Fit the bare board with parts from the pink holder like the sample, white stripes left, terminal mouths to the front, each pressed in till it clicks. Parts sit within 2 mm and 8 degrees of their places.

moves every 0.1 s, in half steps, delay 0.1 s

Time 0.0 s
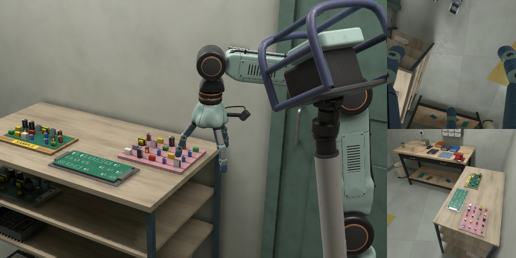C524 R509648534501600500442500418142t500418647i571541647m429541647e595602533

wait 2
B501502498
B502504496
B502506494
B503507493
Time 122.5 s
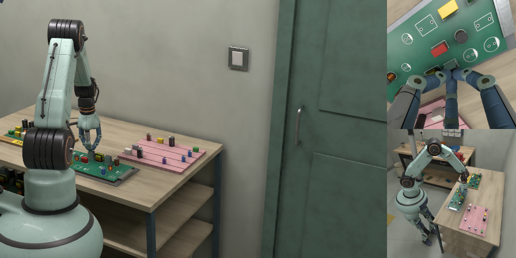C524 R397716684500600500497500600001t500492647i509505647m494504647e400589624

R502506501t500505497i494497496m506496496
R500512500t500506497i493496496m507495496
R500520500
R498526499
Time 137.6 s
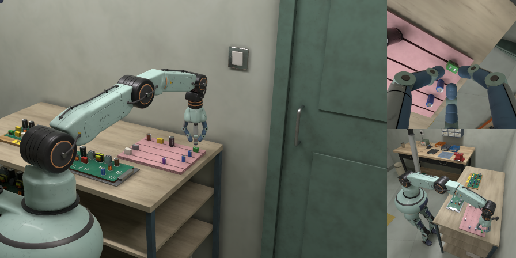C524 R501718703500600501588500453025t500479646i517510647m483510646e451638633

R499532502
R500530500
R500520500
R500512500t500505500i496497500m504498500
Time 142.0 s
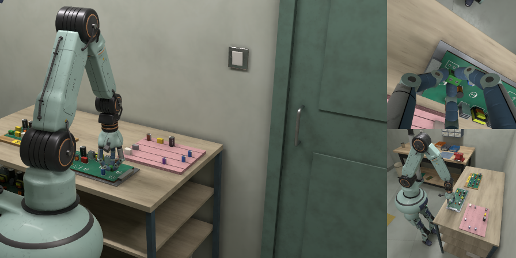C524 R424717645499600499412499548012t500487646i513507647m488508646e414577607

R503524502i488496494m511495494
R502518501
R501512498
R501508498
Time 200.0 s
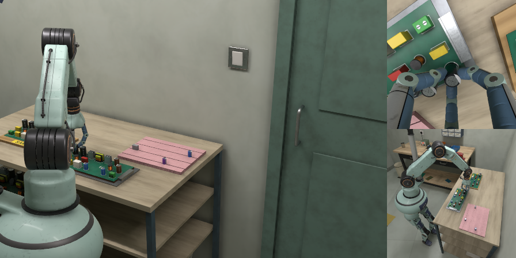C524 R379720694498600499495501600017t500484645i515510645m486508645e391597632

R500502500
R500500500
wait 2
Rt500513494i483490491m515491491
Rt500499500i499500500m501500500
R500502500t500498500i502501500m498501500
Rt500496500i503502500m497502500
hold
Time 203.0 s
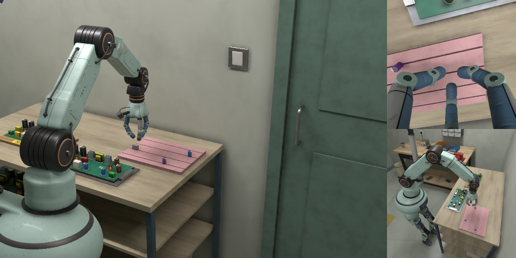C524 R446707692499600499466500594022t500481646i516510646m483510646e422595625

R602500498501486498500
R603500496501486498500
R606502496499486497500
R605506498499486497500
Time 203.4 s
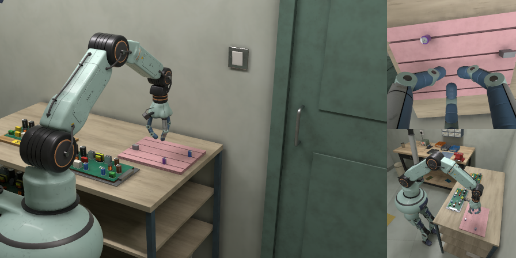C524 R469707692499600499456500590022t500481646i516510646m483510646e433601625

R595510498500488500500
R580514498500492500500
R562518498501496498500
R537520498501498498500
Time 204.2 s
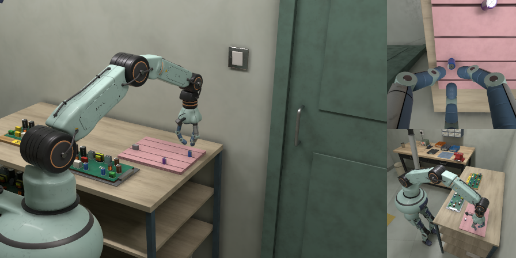C524 R496712691500600499447501585022t500481646i516510646m483510646e447617627

R500514500
R502526501
R502534501
R502534501
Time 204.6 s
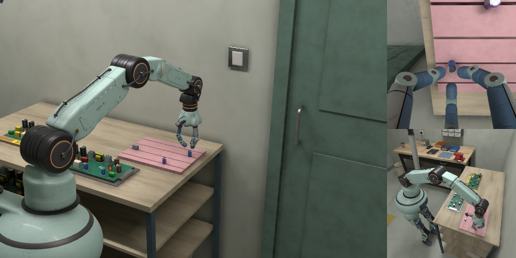C524 R496716691500600499447501585022t500481646i516510646m483510646e448618627

R500532500
R500528500
R499520502
R500512500t500505500i496498500m503498500
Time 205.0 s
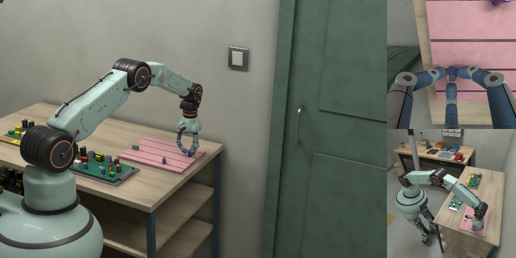C524 R496723691500600499447501585022t500481646i516510646m483510646e449622629

hold
R500502500t500505500i496498500m504498500
Rt500505500i496497500m504498500
Rt500499500i500499500m504498500
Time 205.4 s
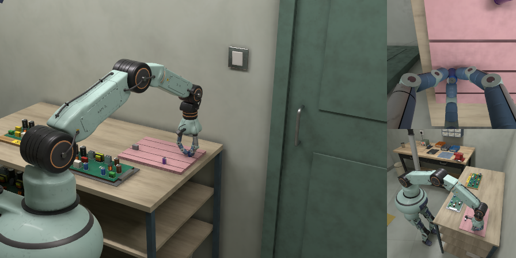C524 R496724691500600499447501585014t500486647i513508647m487508647e449623629

Rt500504498i495496497m505497498
Rt500514492i482489488m517490489
Rt500520489i476487484m522487484
R500498500m521488485
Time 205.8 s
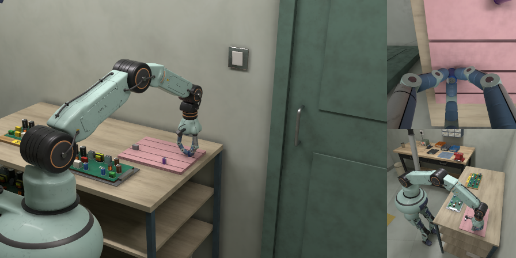C524 R496724691500600499447501585010t500487646i511507646m489507646e449623629

R500486500t500518490i478488485
R500468500
R498446499
R492430497500504500500
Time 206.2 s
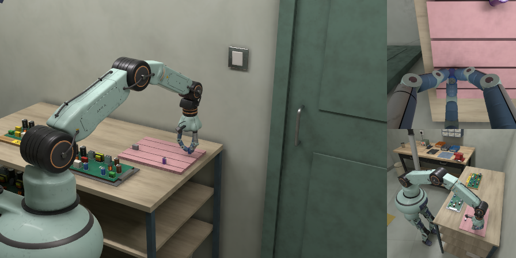C524 R496719691500600499447501585010t500488646i511507646m489507646e448621628

R463436487500528500500
R432450479500554500500
R420468476500576500500t500519489i477487484m522486484
R420484476500588500500t500521487i475485481m524485481
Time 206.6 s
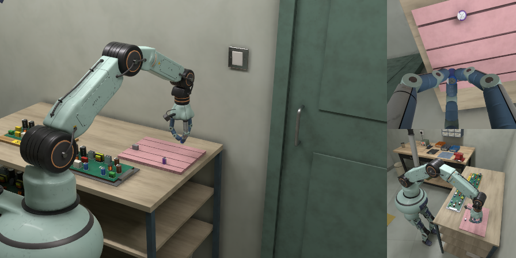C524 R486706688500600500473500596010t500488646i511507646m489507646e442607624

R420494476499592502500t500523485i472484478m527483478
R420496476499594502500t500524484i471483476m528483476
R420498476500594500500
R420500476500592500500t500524485
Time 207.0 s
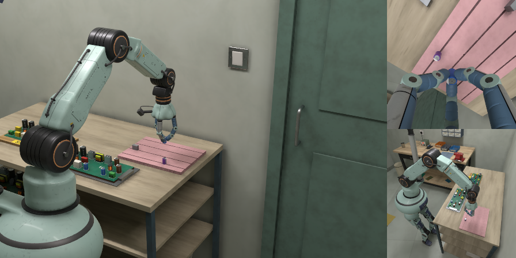C524 R468705683500600499542501591009t500488645i511507646m489507645e433595620

R420500476501594503500
R422500477501594503500
R422500477500592500500
R420500476500592500500
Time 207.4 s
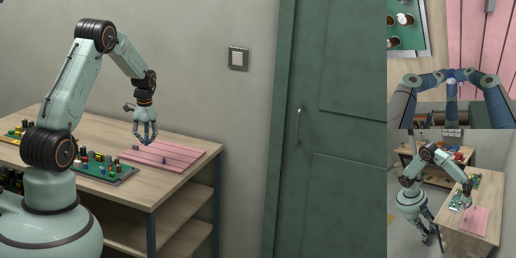C524 R448705677500600500594500534009t500488645i511507645m489507645e422585615

R420500476499594502500
R420502476499594502500
R422502477500592500500
R420504476500594500500
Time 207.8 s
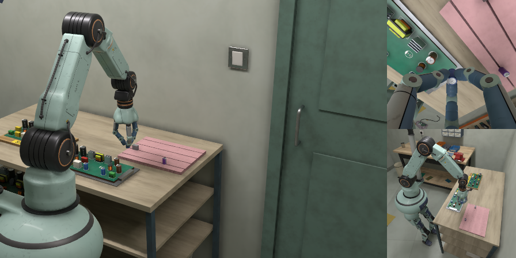C524 R433705672500600499596500473009t500488645i511507645m489507645e416581613

R418506475499592502500
R420512476501586503500
R432526479500562500500i471483477m527482477
R448540485500534500500
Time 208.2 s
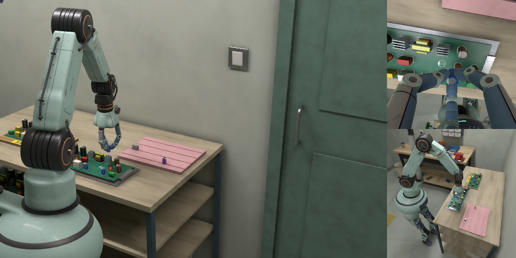C524 R415707666500600499560500420009t500488645i511507645m489507645e409578610

R471542493499514502500
R491534499t500521487i474484480m525483480
R502518501t500517491i479488486m520486486
R502506501502500501500
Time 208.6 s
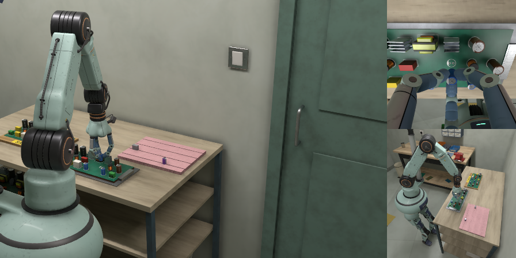C524 R410715665500600498552499415009t500488646i511507646m489507646e406581615

R500500500
Rm520486485
R500500500
R500510500
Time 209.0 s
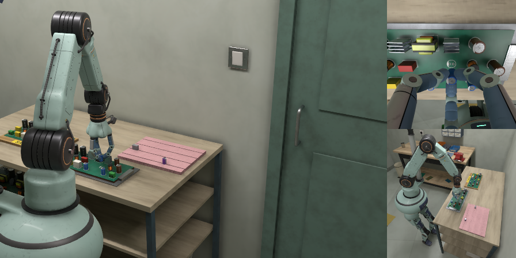C524 R410715665499600499552500415010t500488646i511507646m488506646e406581615

R499520502503500499500
R499522502
R500520500
R500514500
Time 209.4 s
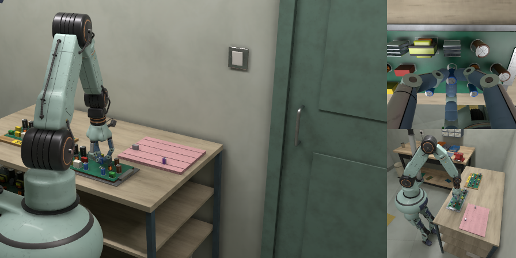C524 R410719665499600500552501415010t500488646i511507646m488506646e407583617

R500508500
R500506500
R500506500
hold
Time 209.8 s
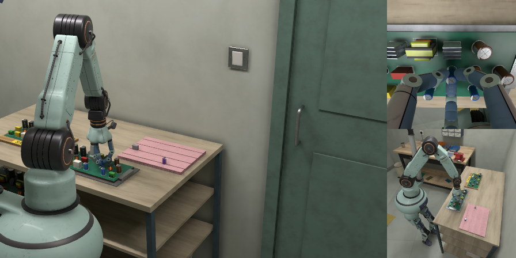C524 R410721665500600500552501415010t500488646i511507646m488506646e407584618

R500506500t500520488i477486484m523485483
Rt500523486i475484480m526484479
Rt500525484i472483477m528482476
hold
Ri472483478
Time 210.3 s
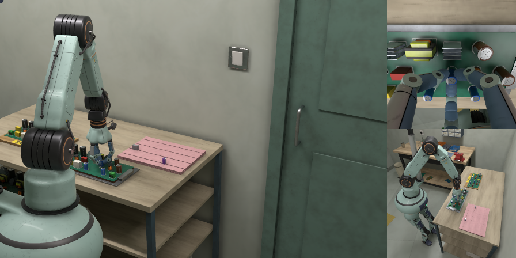C524 R410721665500600501552501415009t500488646i511506645m489506645e407584619

hold
R500506500
R500510500
R500516500
R500520500
R500526500
R500528500i471483477m528484478
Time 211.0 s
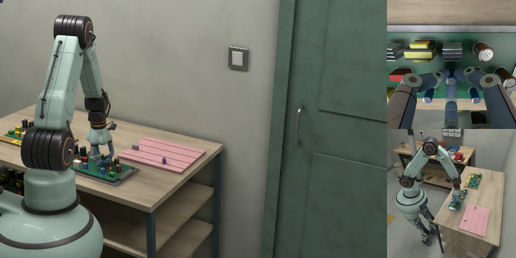C524 R410722665500600501552501415009t500488646i511506645m489506645e407585619

R500524500
R500522500
R500512500
R501504498
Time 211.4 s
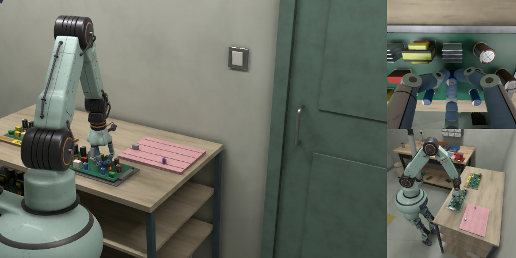C524 R410723665500600501552501415009t500489645i510507645m489507645e407585620

R501500498
R500498500
R500496500
hold
hold
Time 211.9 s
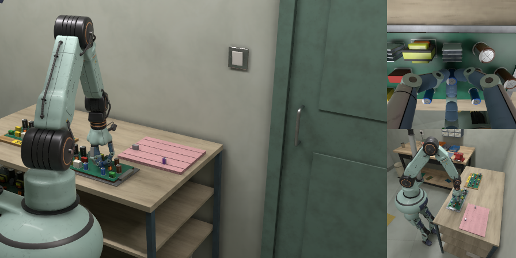C524 R410723665499600500552501415009t500488645i510507645m488507645e407585619

Rt500513493i484490490m516491490
Rt500499500i499500500m501500500
Rt500498500i502501500m498501500
Rt500496500i503502500m497502500
Ri502501499
hold
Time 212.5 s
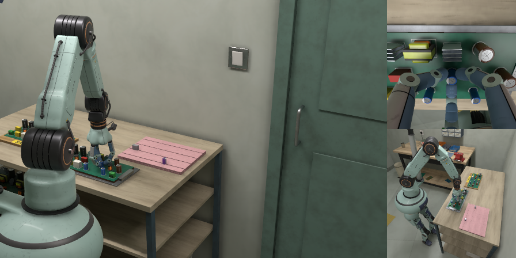C524 R410722665500600500552501415016t500485646i513509646m486509646e407585619

Rt500498500i502501500
Rt500498501i502501501m499500501
R498494499t500498501i503501501
R498480499t500498501i502500501m499501501
R500458500t500487500i511506500m489506500
R501436498t500476500i521512500m479512500
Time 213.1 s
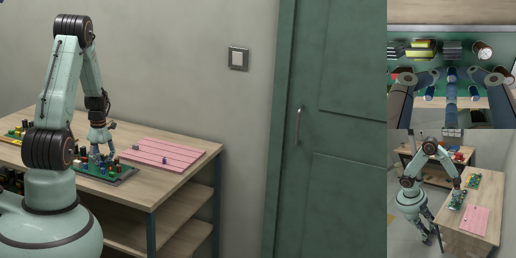C524 R410719665500600500552501415022t500481647i516510646m484510647e407582616

R499414502
R492400509i513507500
R485406519
R477424531
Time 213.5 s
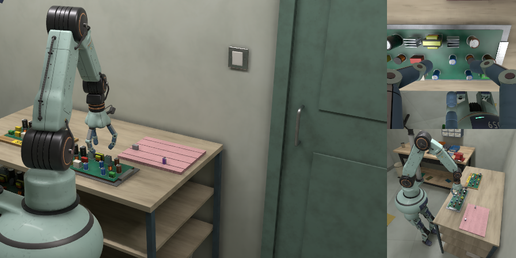C524 R409702666500600501552501415066t500459647i535521646m465520647e405575606

R474448536t500499500
R477474535
R485492523
R493500510
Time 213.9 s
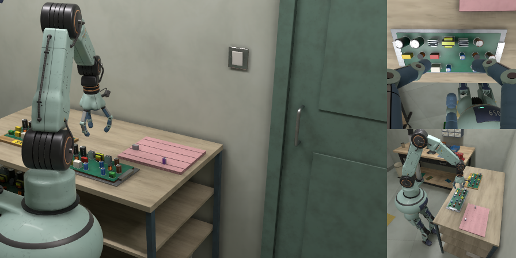C524 R404690673500600500552500415070t500457647i537521646m463521647e402573604

hold
hold
hold
hold
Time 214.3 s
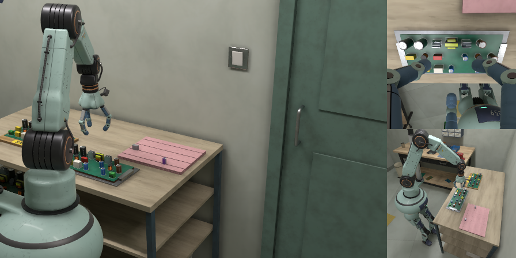C524 R403690674500600500552501415070t500457647i537521646m463521647e402574605

hold
hold
hold
hold
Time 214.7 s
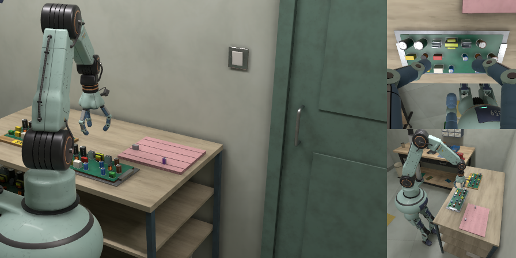C524 R403690674500600500552501415070t500457647i537521646m463521647e402574605

hold
hold
hold
hold
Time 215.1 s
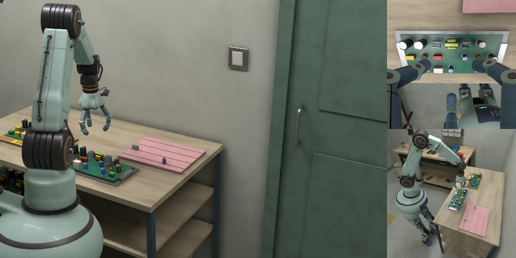C524 R403690674500600500552501415070t500457647i537521646m463521647e402574605

done
